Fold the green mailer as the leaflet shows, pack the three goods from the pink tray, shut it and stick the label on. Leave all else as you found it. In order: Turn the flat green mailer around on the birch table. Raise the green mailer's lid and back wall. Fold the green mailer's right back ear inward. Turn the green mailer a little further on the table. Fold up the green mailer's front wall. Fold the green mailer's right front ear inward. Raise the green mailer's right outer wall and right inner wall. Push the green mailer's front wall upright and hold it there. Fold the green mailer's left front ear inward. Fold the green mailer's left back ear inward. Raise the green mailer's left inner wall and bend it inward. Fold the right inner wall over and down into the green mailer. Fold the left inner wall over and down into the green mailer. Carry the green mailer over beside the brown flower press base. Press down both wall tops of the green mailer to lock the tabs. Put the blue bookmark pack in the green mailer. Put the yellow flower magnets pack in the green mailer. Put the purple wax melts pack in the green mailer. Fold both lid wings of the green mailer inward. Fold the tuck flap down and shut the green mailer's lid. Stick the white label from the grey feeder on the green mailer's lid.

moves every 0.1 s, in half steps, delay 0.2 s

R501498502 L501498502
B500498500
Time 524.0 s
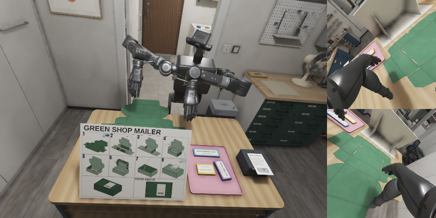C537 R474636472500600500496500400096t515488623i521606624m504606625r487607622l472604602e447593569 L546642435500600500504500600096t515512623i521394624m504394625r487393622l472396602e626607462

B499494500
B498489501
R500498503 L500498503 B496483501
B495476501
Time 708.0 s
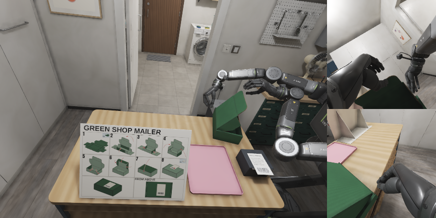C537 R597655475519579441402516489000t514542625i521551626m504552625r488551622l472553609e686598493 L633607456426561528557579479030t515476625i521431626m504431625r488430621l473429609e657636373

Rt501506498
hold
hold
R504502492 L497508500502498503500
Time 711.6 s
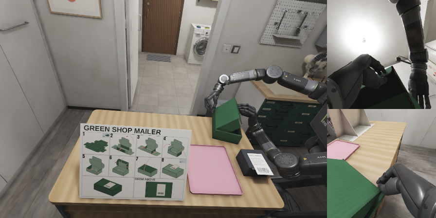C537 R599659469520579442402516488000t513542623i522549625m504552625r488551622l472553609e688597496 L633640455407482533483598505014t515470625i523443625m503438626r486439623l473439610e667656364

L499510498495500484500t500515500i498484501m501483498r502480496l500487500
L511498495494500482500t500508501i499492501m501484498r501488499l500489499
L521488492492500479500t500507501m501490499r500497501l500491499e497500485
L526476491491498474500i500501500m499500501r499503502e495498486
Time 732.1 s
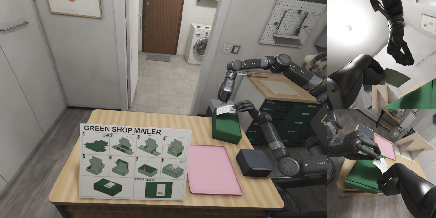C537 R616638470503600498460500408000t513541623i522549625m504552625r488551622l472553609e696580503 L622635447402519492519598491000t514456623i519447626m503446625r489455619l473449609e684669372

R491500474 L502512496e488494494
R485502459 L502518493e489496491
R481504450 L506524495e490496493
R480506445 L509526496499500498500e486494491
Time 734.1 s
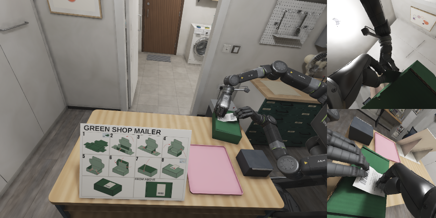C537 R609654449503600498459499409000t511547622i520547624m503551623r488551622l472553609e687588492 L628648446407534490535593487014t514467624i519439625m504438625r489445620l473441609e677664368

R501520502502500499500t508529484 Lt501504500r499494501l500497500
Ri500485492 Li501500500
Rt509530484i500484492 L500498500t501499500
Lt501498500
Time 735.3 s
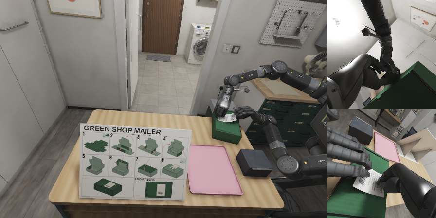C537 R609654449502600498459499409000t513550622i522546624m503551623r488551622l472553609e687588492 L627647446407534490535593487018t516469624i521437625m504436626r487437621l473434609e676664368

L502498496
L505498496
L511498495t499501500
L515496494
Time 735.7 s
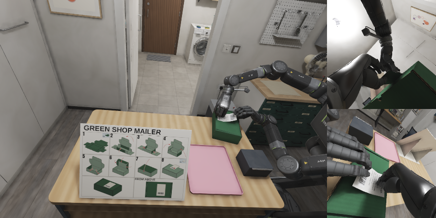C537 R609654449502600498459499409000t513550622i522546624m503552623r488551622l472553609e687588492 L628647445407534490535593487017t516469624i521437625m504436626r487437621l473434609e677664368

L522494493
L529492492
R503516500 L533490488
R503512500 L537486480500500497500e504508492
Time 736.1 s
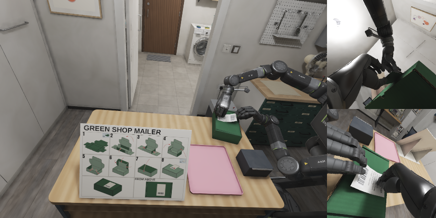C537 R609654449502600498459499409000t513550622i522546624m503552623r488551622l472553609e687588492 L632646444407534490535593487018t515469624i521437625m504436626r487437621l473434609e678665368

R504498499 L536478461503502490500e501508477
R507482500 L527470438507502485500e496510461
R522474493 L509468417510502483500e493508443
R536472488 L493472406509502481500t500503500i500497500m500497500r500496500l500497500e489504431
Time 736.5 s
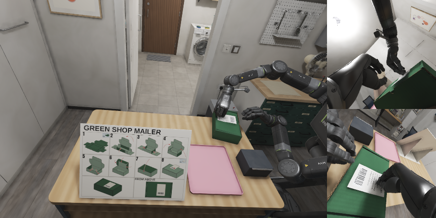C537 R609653450503600499459500409000t513551622i522547624m503553625r488551622l472553609e687587493 L639642437409540492541591489018t515469624i521437625m504436626r487437621l473434609e678667363

R545488487m502490496 L480474401509502481500t500509500i500491500m500492500r500491500l500491500
R542506489 L474476403509502481500t500511500i500490500m500490500r500489500l500490500e505508422
R527524493 L469478404509502481500i500492500l500492500e516512424
R512528496t506522488i497487494m501491496 L469480404509504481500e512506425
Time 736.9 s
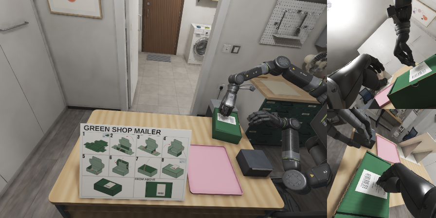C537 R617651448503600499459500409000t513551622i522547624m504553625r488551622l472553609e692581498 L636638418415552497553585493032t515476624i521429625m504430626r487429621l473427609e677668348

R503524498t503514493i499492497m500494498 L472482411507502482500e501494430
R502510499t502506497i499496499m499497499 L477484428507502485500
R503496500t500498500i499501500m499500501 L485490456506500491500
R507482502t500495501i499502501m499501502 L493496480
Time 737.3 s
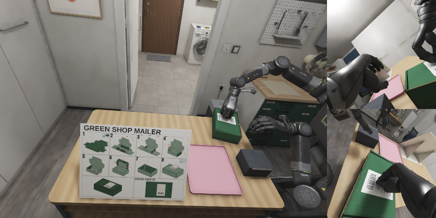C537 R618654447503600499459500409000t514550622i524548625m504552624r488551622l472553609e692583498 L630634400422563502563578497040t515480624i521426625m504426626r487425621l473423609e678668333

R520472497t500496500 L499498496
R536474491t500499499
R545490487 L504496499500500500500
R542506489t501500500m500499499
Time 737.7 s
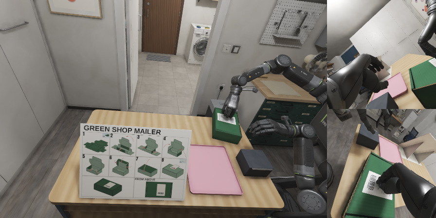C537 R622650446504600499459500409000t512546622i523549625m503553626r488551622l472553609e695579500 L629634397423564503564577498040t515481624i521426625m504426626r487425621l473423609e679668331

R527522493
R510528497
R503524500
R502508499
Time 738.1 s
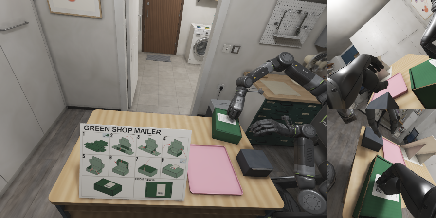C537 R628654445503600499459500409000t512546622i523549625m503553626r488551622l472553609e697578503 L629634397424565503565576498040t515481624i521426625m504426626r487425621l473423609e679668331

R501492502
R502472503499502498500t501499500i501501500m500501501l501501500
R504444509494508499500t501494501i501505502m500504501r499504500l500505501
R511426519490512500500t501484502i501514503m499509501r499511500l499512501
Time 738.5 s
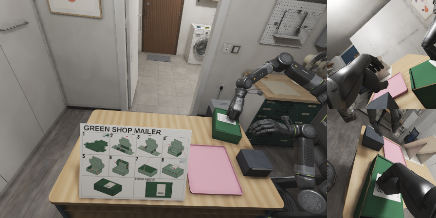C537 R628652445504600498459500409000t512546622i523549625m502553626r488551622l472553609e697577503 L629634397424565503565576498040t515481624i521426625m504426626r487425621l473423609e679668331

R522428541488516501500t500478501i501518502m500516500r500514500l499515501
R533440562487520499500t500482501i500516501m501512500l501514500
R539454581486524498500t501490500i499512500m501509499r500510500l501508499
R542468585483522497500i498504499m501503500r500506500l501504499e580514565
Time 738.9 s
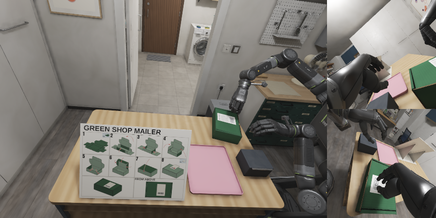C537 R631638453503599490448493415025t513527623i524566628m502567626r488564622l472568610e708572511 L629634397424564503564576498040t515481624i521426625m504426626r487425621l473423609e679668331

R545476589484522499500i498500498e584524565
R544480584486520498500t501500501m501500500l500501500e579524554
R536482566489516498500e567522540
R525488541493512498500e543526528
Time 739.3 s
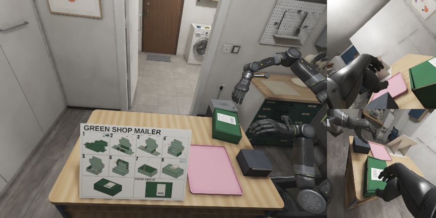C537 R640633471501598479435484425032t514523623i522569626m503570626r487570622l473571609e725575524 L629634398424565503564576498040t515481624i521426625m504426626r487425621l473423609e678667331

R513492521i499500499
Rt501501500
Ri499500500
hold
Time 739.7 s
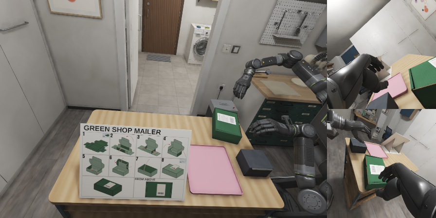C537 R643631477501597475431483429031t514524624i521569625m504570626r488570622l472572609e731579527 L630634398424565503564576498040t515481624i521426625m504426626r487425621l473423609e679667331

hold
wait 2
R499498496 L502498496
hold
L502498496
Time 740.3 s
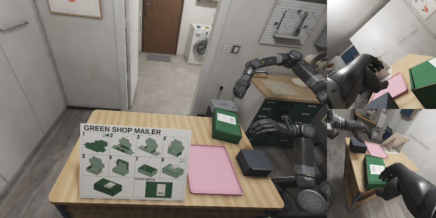C537 R643631477501597476431483429030t515524624i521569626m504570626r488570622l472572609e731579527 L630634398424564503564576498040t515481624i521426625m504426626r487425621l473423609e679667331

hold
hold
hold
hold
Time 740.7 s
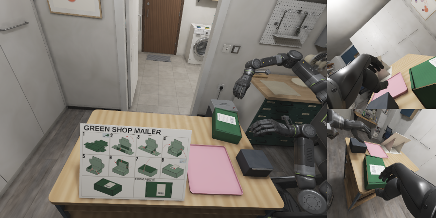C537 R643631476501597476431483429030t515524624i521569626m504570626r488570622l472572609e730578527 L630634397424565503564576498040t515481624i521426625m504426626r487425621l473423609e679667331

hold
hold
hold
hold
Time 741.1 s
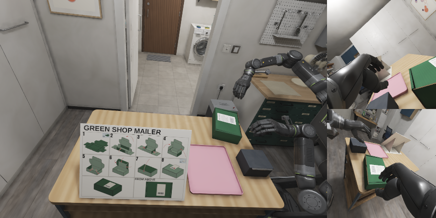C537 R643631476501597476431483429030t515524624i521569626m504570626r488570622l472572609e730578527 L630634397424565503564576498040t515481624i521426625m504426626r487425621l473423609e679667331

done
